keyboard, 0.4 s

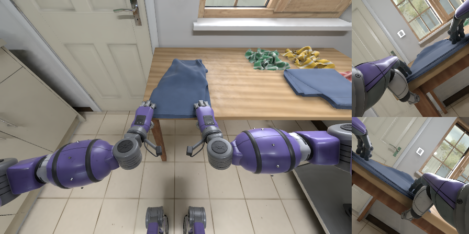R 95 423 310, -4 79 61, -7 -61 79, 63, tips 14 8 125, 21 86 126, 4 86 125, -13 86 122. L -103 423 310, 6 79 61, -6 61 -79, 63, tips 15 -8 125, 21 -86 126, 4 -86 126, -13 -86 121. Base. Head 0 54. Camera 1215, 0 81 58, 100 0 0

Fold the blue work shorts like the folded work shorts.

R> f1 s5 x1 index -1 -1 0 middle 1 0 0 L> f1 s4 x2 index -1 1 0 middle 1 1 0
